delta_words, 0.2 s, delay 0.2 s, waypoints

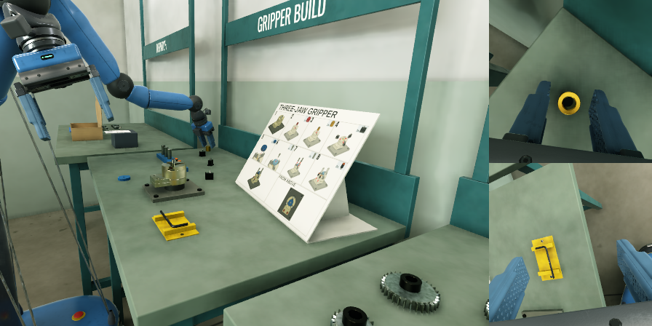R -284 66 511, 39 91 -15, -86 30 -42, 94. L -170 271 1452, 24 89 39, 85 0 -53, 43. Base. Camera 305, 1 24 97, 100 -3 0

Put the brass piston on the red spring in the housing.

R down 1 ccw 1 L up 1 tipaway 0 close 7 B500500500
